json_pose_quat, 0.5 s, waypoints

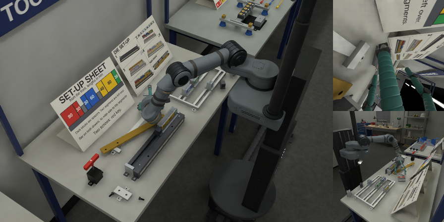R 580 187 922, 51 -70 -49, 84 31 44, 111. Base. Camera -220 1310 2295, 36 -58 -73, -85 -53 0
{"arm": {"position": [0.580, 0.187, 0.922], "rotation": [0.493, 0.577, 0.642, -0.104], "gripper": 0.111}, "base": [0.000, 0.000, 0.000]}

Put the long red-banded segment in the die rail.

{"arm": {"position": [0.604, 0.151, 0.895], "rotation": [0.497, 0.576, 0.641, -0.105]}}
